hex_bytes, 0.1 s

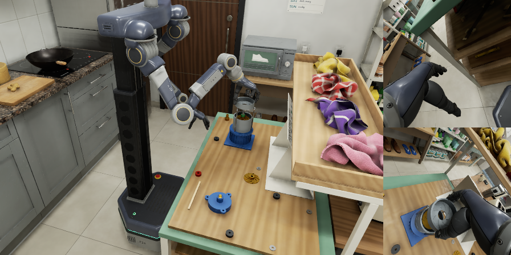R 266 606 1217, 1 100 -3, 96 0 27, 86, tips 15 -2 125, 24 99 126, 6 99 125, -10 42 56, -22 42 51. L 63 986 1573, 0 100 0, -100 0 1, 96, tips 15 12 123, 21 -106 124, 4 -106 125, -13 -107 122, -28 -104 102. Base. Camera 1655, 1 53 85, 100 -2 0

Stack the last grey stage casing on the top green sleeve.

80680182B800800800427800800800800800800800800800800800800800800800800800800800800800000800800800800800800800800800800800800800800800800800800
